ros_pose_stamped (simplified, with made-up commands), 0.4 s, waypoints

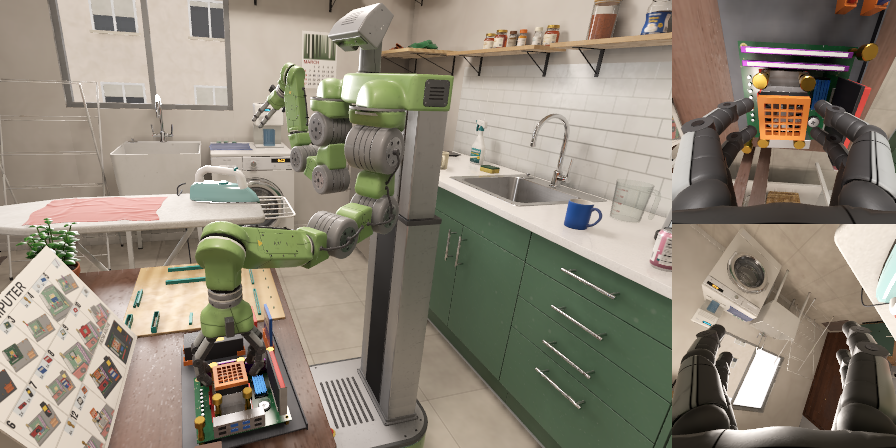R 222 -630 1231, 24 -75 -62, 74 56 -39, 126, tips 18 -74 147, 18 74 147, -18 74 147, -18 -74 147. L 456 457 849, 0 0 -100, -100 -8 0, 67, tips 18 42 146, 18 -42 146, -18 -42 147, -18 42 146. Base. Camera 464 1116 1381, -28 -90 -34, -96 29 4
right_pose: {position: {x: 0.2224, y: -0.6305, z: 1.2311}, orientation: {x: 0.327, y: 0.838, z: -0.339, w: 0.276}}
right_gripper: {position: 0.1261}
right_thumb: {thumb_x: 0.0184, thumb_y: -0.0739, thumb_z: 0.1466}
right_index: {index_x: 0.0184, index_y: 0.0741, index_z: 0.1470}
right_middle: {middle_x: -0.0184, middle_y: 0.0738, middle_z: 0.1467}
right_ring: {ring_x: -0.0184, ring_y: -0.0737, ring_z: 0.1467}
left_pose: {position: {x: 0.4564, y: 0.4566, z: 0.8489}, orientation: {x: -0.735, y: 0.678, z: 0.001, w: 0.001}}
left_gripper: {position: 0.0672}
left_thumb: {thumb_x: 0.0181, thumb_y: 0.0416, thumb_z: 0.1462}
left_index: {index_x: 0.0184, index_y: -0.0416, index_z: 0.1463}
left_middle: {middle_x: -0.0184, middle_y: -0.0416, middle_z: 0.1467}
left_ring: {ring_x: -0.0184, ring_y: 0.0416, ring_z: 0.1461}
base: {forward: 0.0000, left: 0.0000, turn_left: 0.000}

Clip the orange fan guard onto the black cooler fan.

right_pose: {position: {x: 0.2224, y: -0.6307, z: 1.2309}, orientation: {x: 0.327, y: 0.838, z: -0.338, w: 0.276}}
right_thumb: {thumb_x: 0.0184, thumb_y: -0.0738, thumb_z: 0.1467}
right_middle: {middle_x: -0.0184, middle_y: 0.0736, middle_z: 0.1467}
right_ring: {ring_x: -0.0184, ring_y: -0.0736, ring_z: 0.1467}
left_pose: {position: {x: 0.4566, y: 0.4561, z: 0.8886}, orientation: {x: -0.735, y: 0.678, z: 0.001, w: 0.001}}
left_gripper: {position: 0.0677}
left_thumb: {thumb_x: 0.0181, thumb_y: 0.0411, thumb_z: 0.1462}
left_index: {index_x: 0.0184, index_y: -0.0422, index_z: 0.1463}
left_middle: {middle_x: -0.0184, middle_y: -0.0418, middle_z: 0.1467}
left_ring: {ring_x: -0.0184, ring_y: 0.0418, ring_z: 0.1461}
base: {forward: 0.0001, left: -0.0001, turn_left: 0.000}
